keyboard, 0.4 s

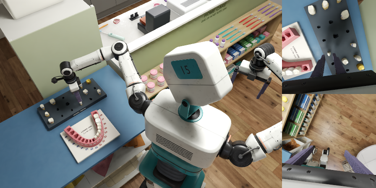R 490 942 736, 0 100 0, 84 0 -54, 128. L -426 1135 857, 0 100 0, -43 0 90, 31. Base. Camera 1235, -3 79 61, 100 4 0

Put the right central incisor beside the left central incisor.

L> d1 f34 e1
